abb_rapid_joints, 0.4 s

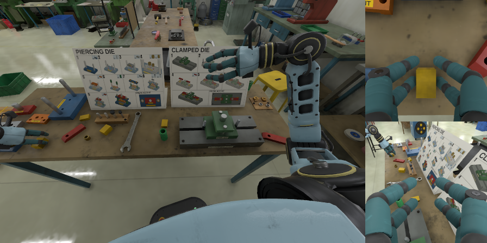R joints 23 46 16 123 -83 80 -109, 464 -216 299, 52 77 -37, 83 -56 0, 26, tips 19 -21 131, 19 21 131, -19 21 131, -19 -21 131. L joints 38 58 -20 67 -112 78 -115, 569 513 26, 39 -11 -91, -27 -96 0, 19, tips 19 18 131, 19 -18 131, -19 -21 132, -19 21 132. Torso joints 630. Base. Camera 125 -21 503, 59 -18 -79, -28 -96 0
T_ROB_R: MoveAbsJ [22.9,46.4,15.6,123.2,-83.3,80.4,-108.5], vmax, fine, tool0;
T_ROB_R: g_MoveTo 25.8;
T_ROB_R: Set_thumb [18.9,-20.8,130.9];
T_ROB_R: Set_index [18.6,21.2,131.1];
T_ROB_R: Set_middle [-18.6,21.2,130.7];
T_ROB_R: Set_ring [-18.6,-21.1,131.3];
T_ROB_L: MoveAbsJ [38.2,57.5,-19.6,66.8,-112.3,77.6,-115.4], vmax, fine, tool0;
T_ROB_L: g_MoveTo 19.0;
T_ROB_L: Set_thumb [18.7,17.7,130.8];
T_ROB_L: Set_index [18.6,-17.5,131.0];
T_ROB_L: Set_middle [-18.6,-21.3,132.4];
T_ROB_L: Set_ring [-18.6,21.3,132.2];
Set_torso [630.3];
Set_base [0.0,0.0,0.0];

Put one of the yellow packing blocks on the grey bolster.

T_ROB_R: MoveAbsJ [22.7,46.4,15.8,123.3,-83.2,80.5,-108.5], vmax, fine, tool0;
T_ROB_R: g_MoveTo 26.0;
T_ROB_R: Set_thumb [18.8,-20.6,130.9];
T_ROB_R: Set_index [18.6,21.3,130.9];
T_ROB_R: Set_middle [-18.6,21.2,130.6];
T_ROB_R: Set_ring [-18.6,-21.3,131.0];
T_ROB_L: MoveAbsJ [36.2,60.3,-17.9,78.5,-111.7,81.8,-106.5], vmax, fine, tool0;
T_ROB_L: g_MoveTo 20.2;
T_ROB_L: Set_thumb [18.7,17.9,131.1];
T_ROB_L: Set_index [18.6,-18.0,131.1];
T_ROB_L: Set_middle [-18.6,-13.3,130.3];
T_ROB_L: Set_ring [-18.6,13.2,129.2];
Set_base [0.2,0.2,0.0];
